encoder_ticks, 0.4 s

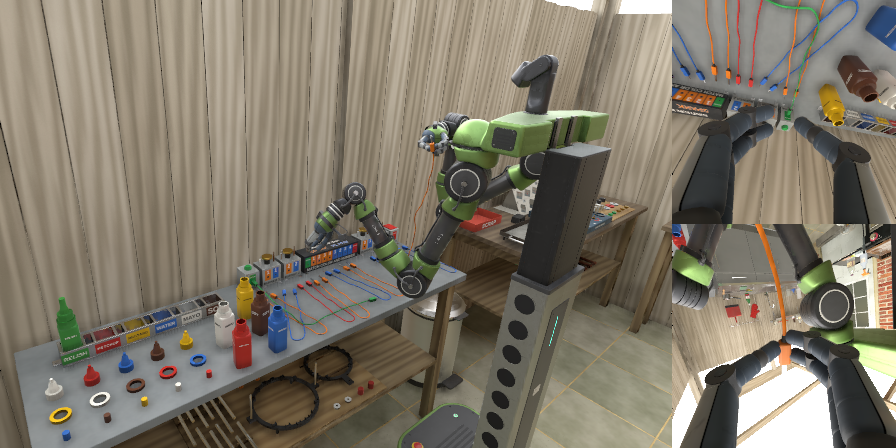R joints -18 42 139 66 -105 -93, 312 94 609, -56 79 -23, -83 -55 12, 5, tips 0 -11 144, 12 10 146, -12 12 146. L joints 24 11 131 -36 -104 -115, 482 461 271, 43 12 -90, -20 98 3, 22, tips 0 20 145, 12 -19 147, -12 -19 147. Torso joints 698. Base. Camera -560 1295 902, 69 -62 -38, -65 -76 5
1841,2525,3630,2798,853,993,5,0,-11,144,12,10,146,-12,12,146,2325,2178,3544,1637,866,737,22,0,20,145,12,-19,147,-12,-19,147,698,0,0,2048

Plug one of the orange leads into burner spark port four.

1887,2570,3623,2804,878,1030,0,0,13,131,12,-9,136,-12,-9,136,2325,2178,3544,1637,865,737,22,0,20,145,12,-19,147,-12,-19,147,698,0,0,2048
